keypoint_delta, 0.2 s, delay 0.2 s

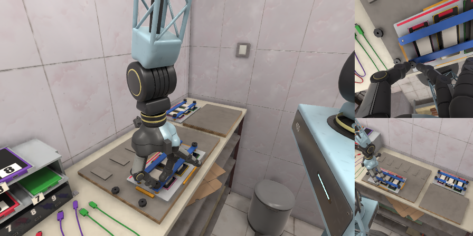R -54 371 385, 0 100 0, 81 0 59, 12, tips 0 -20 176, 30 123 158, 0 16 178, -30 124 158. Camera 447, 0 43 90, 100 -1 0

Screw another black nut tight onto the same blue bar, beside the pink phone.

R497499502524500481475501517t500498501i500501499m500500500r500501499
